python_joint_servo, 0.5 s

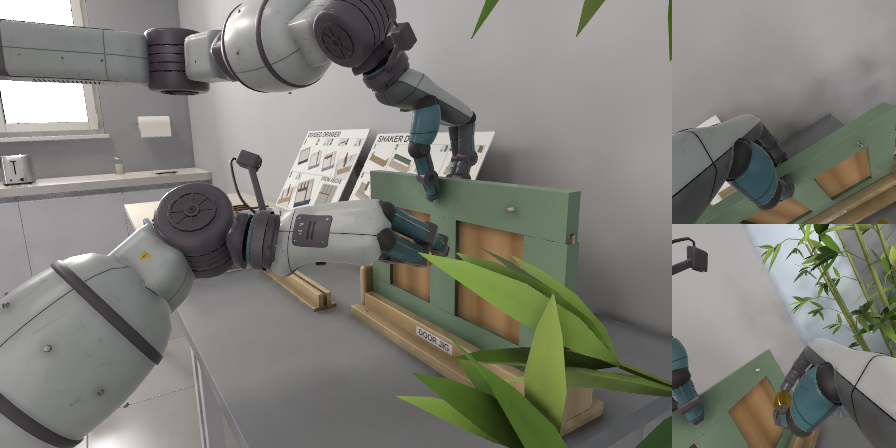R joints 12 14 -4 126 -38 -60 107, 667 -327 198, 91 7 -40, 19 -95 26, 11, tips 21 37 152, 23 81 154, 9 56 78. L joints 101 4 -90 79 50 -78 80, 781 -236 256, 3 -4 -100, -100 0 -3, 14, tips 21 -40 153, 29 -74 155, 6 -75 154. Torso joints 539. Base. Camera 347 -731 342, 45 87 -21, 88 -47 -4
right.servo_j([0.207, 0.237, -0.076, 2.191, -0.664, -1.040, 1.868])
right.gripper.move(0.011)
right.move_thumb(0.021, 0.037, 0.152)
right.move_index(0.023, 0.081, 0.154)
right.move_middle(0.009, 0.056, 0.078)
left.servo_j([1.760, 0.068, -1.571, 1.371, 0.873, -1.369, 1.389])
left.gripper.move(0.014)
left.move_thumb(0.021, -0.040, 0.153)
left.move_index(0.029, -0.074, 0.155)
left.move_middle(0.006, -0.075, 0.154)
torso.move(0.539)
base.move(0.000, 0.000, 0.000)

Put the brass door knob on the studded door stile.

right.servo_j([0.198, 0.269, -0.040, 2.001, -1.311, -0.691, 2.507])
right.gripper.move(0.000)
right.move_thumb(0.022, 0.049, 0.149)
right.move_index(0.025, 0.069, 0.151)
left.servo_j([1.759, 0.067, -1.571, 1.369, 0.873, -1.369, 1.389])
left.gripper.move(0.000)
left.move_thumb(0.024, -0.063, 0.145)
left.move_index(0.029, -0.058, 0.149)
left.move_middle(0.006, -0.068, 0.151)
